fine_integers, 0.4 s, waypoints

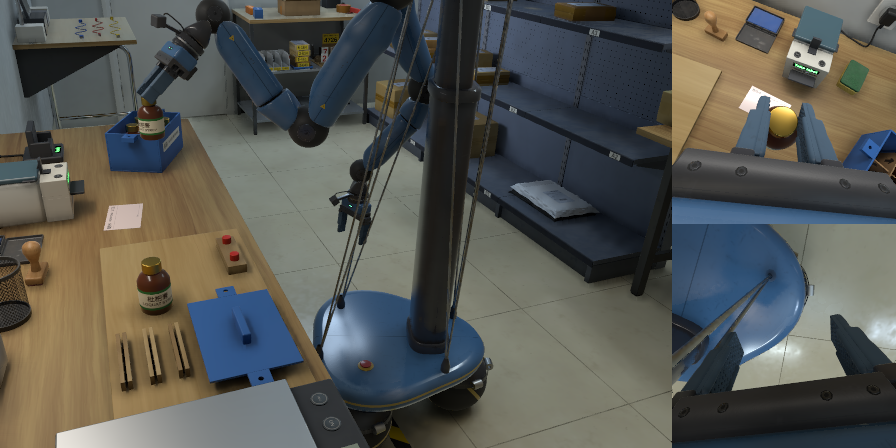R 120 -208 527, 10 3 -99, 64 -77 4, 94. L 602 265 1112, 63 37 -69, 51 -86 0, 31. Base. Camera 219 1578 1465, -2 -89 -45, -100 1 2
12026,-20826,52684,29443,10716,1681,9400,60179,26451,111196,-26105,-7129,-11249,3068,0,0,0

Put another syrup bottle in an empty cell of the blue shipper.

12022,-20823,52680,29447,10717,1688,9400,66268,11841,110014,-27787,-3415,-12014,1770,8,4,0
